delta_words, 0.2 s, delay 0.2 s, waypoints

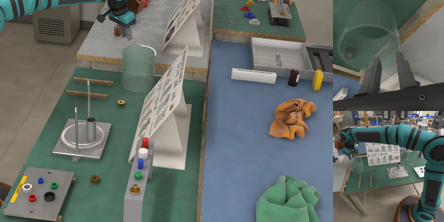R -97 862 1881, 23 94 23, -71 0 70, 24. Camera 1841, 4 54 84, 100 -7 0

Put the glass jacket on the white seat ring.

R right 8 down 34 away 46 tipaway 1 ccw 1
